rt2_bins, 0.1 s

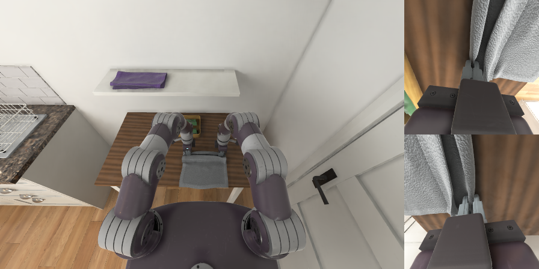R 507 -120 19, -7 0 -100, 100 0 -7, 12. L 509 87 23, -9 1 -100, -100 1 9, 5. Base. Head 0 52. Camera 19 0 846, 61 0 -79, 0 -100 0

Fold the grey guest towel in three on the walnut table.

0 126 128 128 128 128 128 235 127 128 128 128 128 128 245 128 128 128 128 128
